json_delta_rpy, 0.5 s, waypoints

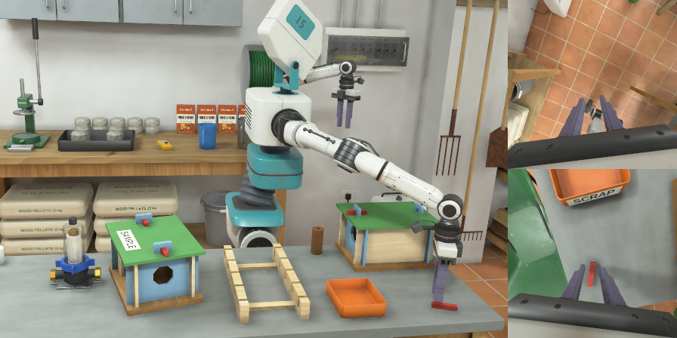R 395 -696 845, 0 0 -100, 35 94 0, 36. L 420 361 1108, 0 -1 -100, 57 -82 1, 36. Base. Camera -338 -1986 1592, 14 95 -28, 99 -14 4

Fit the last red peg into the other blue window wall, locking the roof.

{"right": {"position": {"x": -1.5, "y": 1.1, "z": -31.3}, "rotation": {"roll": -0.1, "pitch": -0.1, "yaw": 0.5}}, "left": {"position": {"x": -0.2, "y": 0.1, "z": 0.0}}, "base": {"forward": -0.1, "left": 0.0, "turn_left": 0.0}}
